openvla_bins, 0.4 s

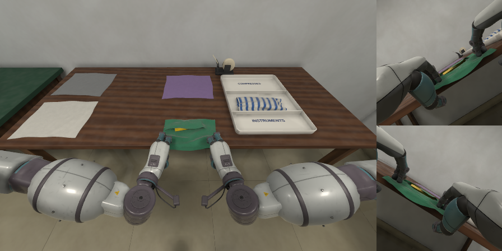R 100 101 614, -8 -1 100, -8 -100 -2, 47, tips 21 25 153, 30 92 155, 6 93 155. L -91 101 616, 6 -2 100, -8 100 3, 46, tips 21 -25 153, 30 -91 154, 6 -92 154. Base. Head 0 49. Camera 1322, 0 -66 -75

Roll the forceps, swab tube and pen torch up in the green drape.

129 130 126 128 128 128 94 128 128 128 128 127 127 129 127 127 127 130 126 128 128 128 95 128 128 128 128 128 128 128 129 128 128 128 128 128 128
